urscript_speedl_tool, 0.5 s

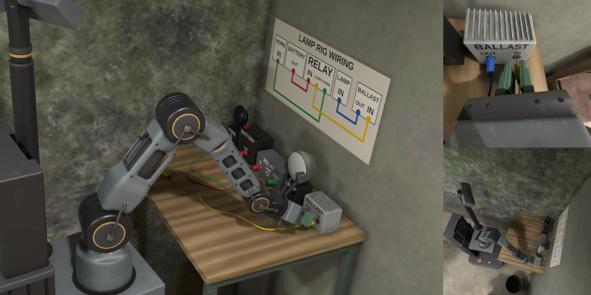R 329 903 1310, 83 49 27, 44 -28 -85, 12. Base. Camera 951, 5 47 88, 100 -10 0

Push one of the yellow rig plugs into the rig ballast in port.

speedl(in_tool([0.014, -0.001, 0.023, 0.00, 0.00, 0.00]), a=5)
rq_move(255)
set_base([0.000, 0.000, 0.000])
